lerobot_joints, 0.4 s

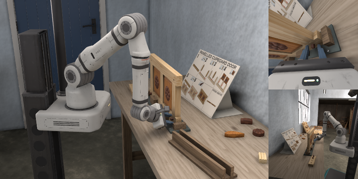R joints 26 47 135 103 63 -129, 494 2 44, 55 70 -45, 25 -66 -71, 30. Torso joints 499. Base. Camera 544 -1542 739, -13 93 -33, 99 13 -2
{"j1.pos": 26.3, "j2.pos": 46.7, "j3.pos": 134.6, "j4.pos": 102.8, "j5.pos": 63.3, "j6.pos": -128.8, "grip.pos": 27, "t1.pos": 499.0, "forward.pos": 0.0, "left.pos": 0.0, "turn_left.pos": 0.0}

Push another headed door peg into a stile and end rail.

{"j1.pos": 30.0, "j2.pos": 44.7, "j3.pos": 139.4, "j4.pos": 99.7, "j5.pos": 62.9, "j6.pos": -129.0, "grip.pos": 27, "t1.pos": 499.0, "forward.pos": 0.0, "left.pos": 0.0, "turn_left.pos": 0.0}
